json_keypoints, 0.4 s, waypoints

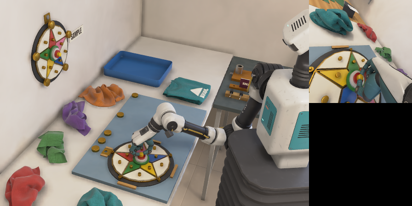R 466 -247 857, 0 0 -100, 99 16 0, 6, tips 17 32 106, 18 60 108, 6 45 63, -10 43 56, -22 42 51. Base. Camera 621 958 1938, -14 -82 -55, -99 13 5
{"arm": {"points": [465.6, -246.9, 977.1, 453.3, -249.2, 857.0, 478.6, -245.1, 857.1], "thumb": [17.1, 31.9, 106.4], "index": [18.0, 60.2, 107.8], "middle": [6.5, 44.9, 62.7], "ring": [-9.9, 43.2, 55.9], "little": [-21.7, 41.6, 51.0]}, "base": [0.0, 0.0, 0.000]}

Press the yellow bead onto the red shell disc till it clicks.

{"arm": {"points": [467.3, -247.3, 982.5, 457.5, -249.1, 862.5, 477.2, -245.9, 862.5], "thumb": [19.4, 47.0, 98.7], "index": [21.5, 44.6, 99.2], "middle": [6.5, 44.9, 62.6], "ring": [-10.1, 43.0, 55.8], "little": [-21.0, 40.7, 51.9]}, "base": [0.0, -0.1, 0.000]}
